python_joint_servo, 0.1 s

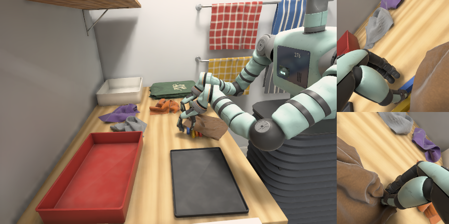R joints 21 30 -15 119 48 -103 67, 481 -219 798, 0 5 -100, 100 -5 0, 0, tips 14 32 106, 18 44 106, 6 44 106. L joints 61 19 -59 95 51 -98 99, 507 -50 807, -2 -7 -100, -99 15 0, 23, tips 12 -22 105, 18 -57 106, 4 -57 106. Torso joints 210. Base. Camera 619 715 1258, -4 -90 -43, -100 6 -5
right.servo_j([0.358, 0.525, -0.258, 2.085, 0.843, -1.801, 1.176])
right.gripper.move(0.000)
right.move_thumb(0.014, 0.032, 0.106)
right.move_index(0.018, 0.044, 0.106)
right.move_middle(0.006, 0.044, 0.106)
left.servo_j([1.065, 0.331, -1.028, 1.654, 0.895, -1.710, 1.724])
left.gripper.move(0.023)
left.move_thumb(0.012, -0.022, 0.105)
left.move_index(0.018, -0.057, 0.106)
left.move_middle(0.004, -0.057, 0.106)
torso.move(0.210)
base.move(0.000, 0.000, 0.000)

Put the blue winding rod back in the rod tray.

right.move_thumb(0.017, 0.067, 0.087)
right.move_index(0.015, 0.020, 0.094)
right.move_middle(0.004, 0.032, 0.099)
left.servo_j([1.065, 0.318, -1.043, 1.636, 0.874, -1.710, 1.725])
